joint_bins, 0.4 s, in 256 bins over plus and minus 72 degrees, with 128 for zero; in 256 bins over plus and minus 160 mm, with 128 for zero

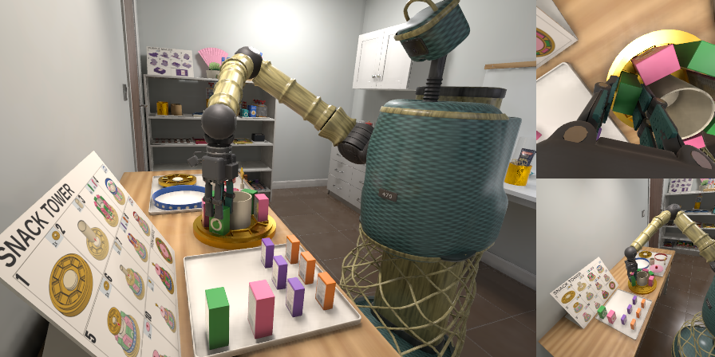R joints 135 41 42 114 -63 -66 -64, 669 -207 94, 0 0 -100, -89 -45 0, 34. Torso joints 465. Camera 1007 442 400, -58 -76 -29, -80 60 5

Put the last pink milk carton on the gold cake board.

131 128 131 126 131 123 127 77 128
